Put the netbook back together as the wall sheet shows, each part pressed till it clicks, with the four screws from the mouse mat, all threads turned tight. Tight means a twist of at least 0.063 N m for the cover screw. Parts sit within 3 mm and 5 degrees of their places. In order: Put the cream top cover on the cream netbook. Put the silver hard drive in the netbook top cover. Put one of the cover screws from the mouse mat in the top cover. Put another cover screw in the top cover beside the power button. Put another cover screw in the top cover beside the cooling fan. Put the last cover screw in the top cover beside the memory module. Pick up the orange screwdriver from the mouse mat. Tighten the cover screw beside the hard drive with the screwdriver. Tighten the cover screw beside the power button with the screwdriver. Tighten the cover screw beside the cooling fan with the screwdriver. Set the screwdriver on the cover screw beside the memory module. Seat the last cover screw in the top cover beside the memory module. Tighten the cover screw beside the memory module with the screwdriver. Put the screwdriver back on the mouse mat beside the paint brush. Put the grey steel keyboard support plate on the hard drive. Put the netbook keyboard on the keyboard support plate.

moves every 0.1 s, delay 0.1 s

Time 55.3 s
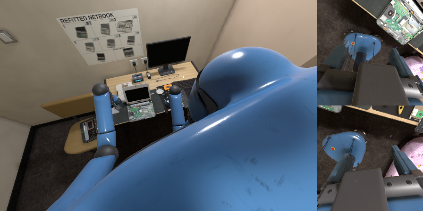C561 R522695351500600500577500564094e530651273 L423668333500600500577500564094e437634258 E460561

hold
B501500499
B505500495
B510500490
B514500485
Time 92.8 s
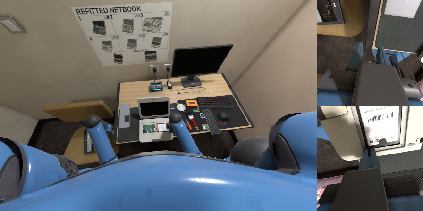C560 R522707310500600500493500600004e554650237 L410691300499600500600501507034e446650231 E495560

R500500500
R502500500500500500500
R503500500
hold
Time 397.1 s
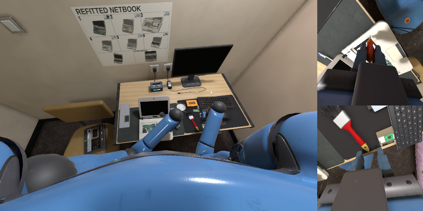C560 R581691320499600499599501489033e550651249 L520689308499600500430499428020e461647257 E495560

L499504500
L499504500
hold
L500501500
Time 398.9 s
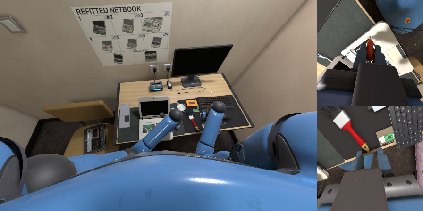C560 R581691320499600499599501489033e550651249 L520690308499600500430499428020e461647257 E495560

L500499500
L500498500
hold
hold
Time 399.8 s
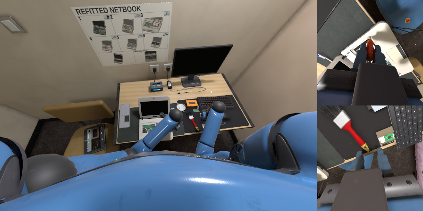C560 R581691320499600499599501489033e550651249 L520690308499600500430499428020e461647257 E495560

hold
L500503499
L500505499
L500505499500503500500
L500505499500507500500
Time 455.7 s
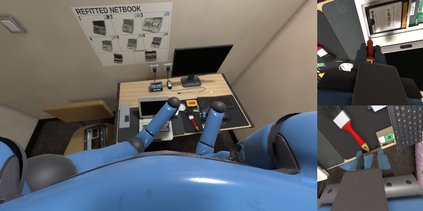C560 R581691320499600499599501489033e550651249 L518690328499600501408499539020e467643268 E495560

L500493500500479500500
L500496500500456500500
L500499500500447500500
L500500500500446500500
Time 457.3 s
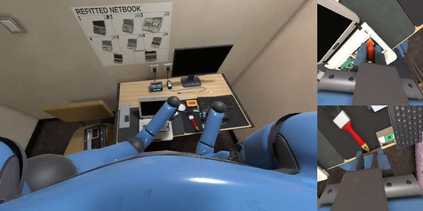C560 R581691320499600499599501489033e550651249 L518688328500600500571500429020e467643268 E495560

L500499500500445500500
L500500500500445500500
L500500500500446500500
L500500500501446500500
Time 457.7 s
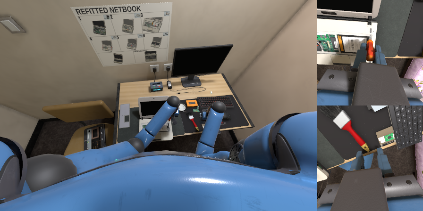C560 R581691320499600499599501489033e550651249 L518688328500600500600500505020e467643268 E495560

L500500500501445501500
L500500499500445500500
L500499499500446500500
L500499500500446500500
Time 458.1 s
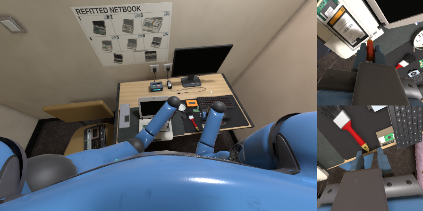C560 R581691320499600499599501489033e550651249 L518689328500600500563500577020e467643268 E495560

L500500500500445500500
L500500500500445500500
L500500500501446500500
L500500500501450500500
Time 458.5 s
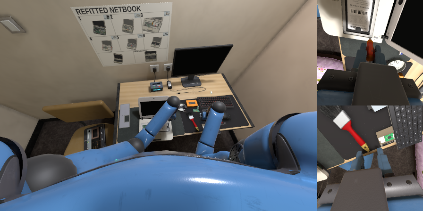C560 R581691320499600499599501489033e550651249 L518689328500600499485500599020e467643268 E495560

L500500500500469500500
L500499500500489500500
hold
hold
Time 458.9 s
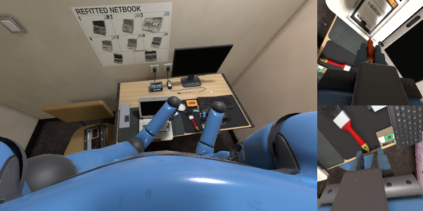C560 R581691320499600499599501489033e550651249 L518689328500600500440500580020e467643268 E495560

L499502500
L498504500
hold
L500501499
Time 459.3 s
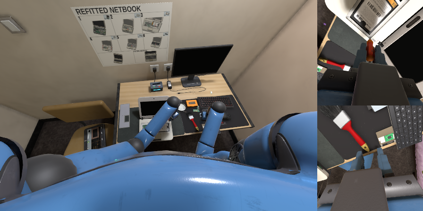C560 R581691320499600499599501489033e550651249 L518689328500600500441500580020e466643268 E495560

L500502499
L500503500
hold
L500502500500499500500
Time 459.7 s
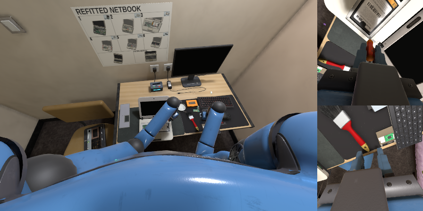C560 R581691320499600499599501489033e550651249 L518690328500600500441500580020e466643268 E495560

hold
hold
hold
hold
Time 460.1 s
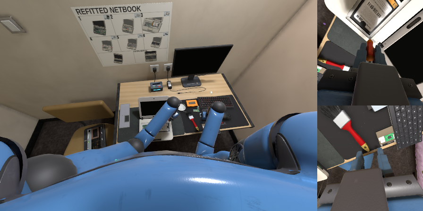C560 R581691320499600499599501489033e550651249 L518690328500600500440500580020e466643268 E495560

hold
L499499500
L500498500
L500498500
L500499500
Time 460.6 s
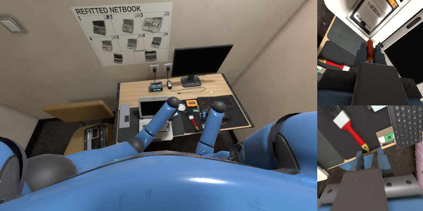C560 R581691320499600499599501489033e550651249 L518690328500600500440500580020e466643268 E495560

L500501500
L500503500
hold
hold
L500503500
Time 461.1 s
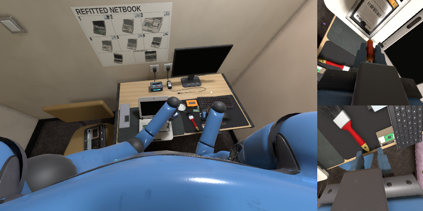C560 R581691320499600499599501489033e550651249 L518690328500600500440500580020e466643268 E495560

L500504500500504500500
L500505500500523500500
L500505500500544500500
L500505500499554500500
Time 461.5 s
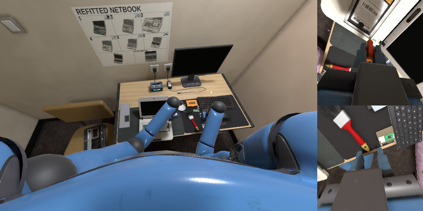C560 R581691320499600500599501489033e550651249 L518690329500600500461500592020e467643269 E495560

L500505500499555500500
L500505500500555500500
L500504499500556500500
L500504499499556500500
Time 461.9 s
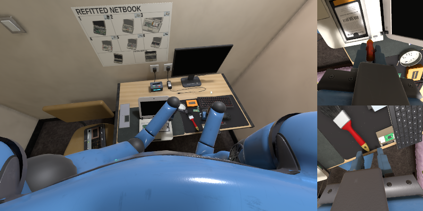C560 R581691320499600499599501489033e550651249 L518690329500600500542500591020e467643269 E495560

L499504500499555500500
L499504499499555500500
L499504499500555500500
L499504499500556500500
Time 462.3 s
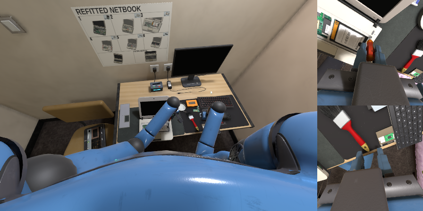C560 R581691320499600499599501489033e550651249 L518690328500600500595500530020e467643269 E495560

L499504500499556501500
L499504500499555501500
L499504500500555500500
L499504500500555500500
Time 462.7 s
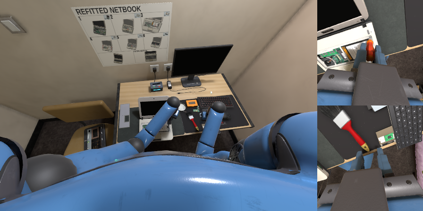C560 R581691320499600500599501489033e550651249 L518690328500600500586500449020e467643269 E495560

L499504500500556501500
L499504500500556501500
L499504500500555500500
L499504500500555500500
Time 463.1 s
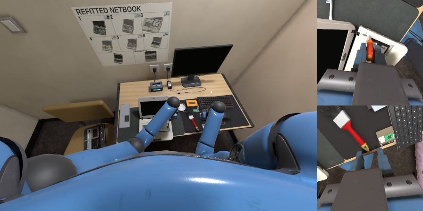C560 R581691320499600500599501489033e550651249 L518690328500600500520500402020e467643269 E495560

L499504500500556500500
L499504500500556500500
L500504500500555500500
L500504500500555500500
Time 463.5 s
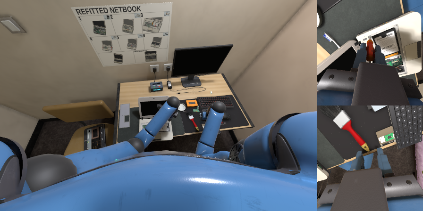C560 R581691320499600500599501489033e550651249 L518690328500600500440500420020e467643269 E495560

L500504500500555500500
L500504500500555500500
L500504500500556500500
L500504500500556499500
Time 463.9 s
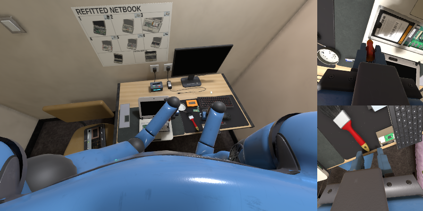C560 R581691320499600500599501489033e550651249 L518690328499600500401499490020e467643269 E495560

L500503500500552499500
L500498500500532500500
L500494500500508500500
L500494500500479500500
